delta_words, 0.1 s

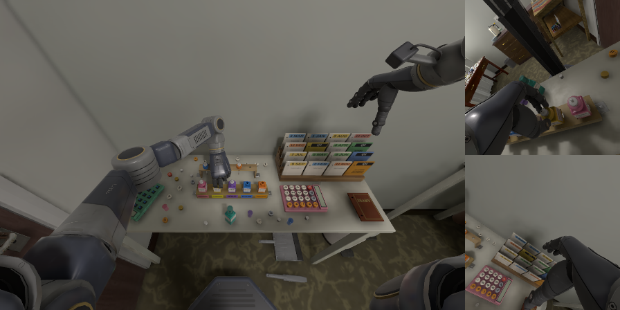R 341 260 370, 0 100 0, 0 0 100, 96, tips 15 -12 123, 21 106 124, 4 106 125, -13 107 122, -28 104 102. L -64 600 387, 0 100 0, -20 0 98, 17, tips 13 -30 124, 23 -64 126, 6 -61 125, -11 -43 56, -22 -42 51. Base. Head 0 48. Camera 694, 0 75 67, 100 0 0

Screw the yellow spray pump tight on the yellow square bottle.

R left 1 up 1 L left 2 tipaway 0 close 15t500488496i499508497m500504498r500500500l501501500 B500500500 E500500
